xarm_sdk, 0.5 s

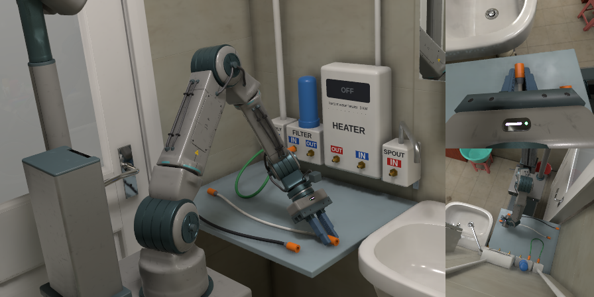R 486 -89 836, -2 -67 -75, -100 4 0, 20. Camera -555 -928 1558, 61 72 -33, 74 -67 -10
arm.set_servo_cartesian([486.5, -89.3, 835.6, -179.9, -41.8, -92.2])
arm.set_gripper_position(151)

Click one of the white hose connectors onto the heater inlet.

arm.set_servo_cartesian([500.0, -85.2, 876.9, -179.3, -41.8, -78.3])
arm.set_gripper_position(2)
